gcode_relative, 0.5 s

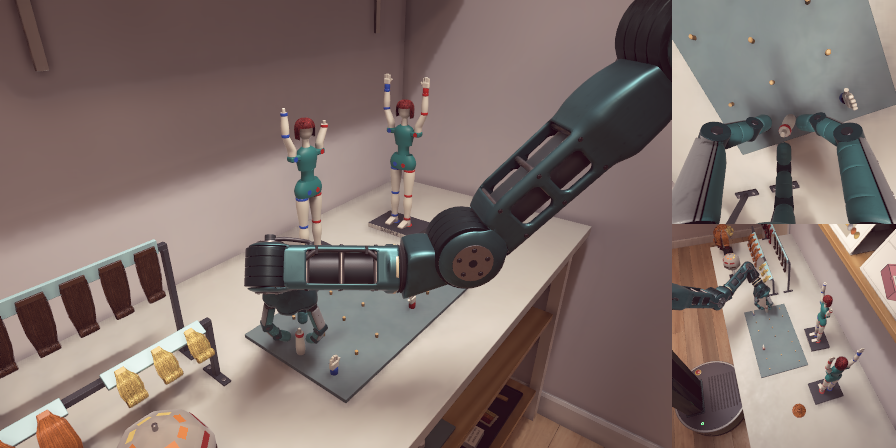R 498 232 64, 14 -22 -97, -54 80 -26, 33, tips 0 -25 152, 21 12 153, -22 13 152. Base. Camera -10 674 596, 61 -66 -44, -74 -67 -2

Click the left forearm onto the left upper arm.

G91 G1 X-0.1 Y-0.1 Z-20.1 A0.0 B0.0 C0.0 S33.0
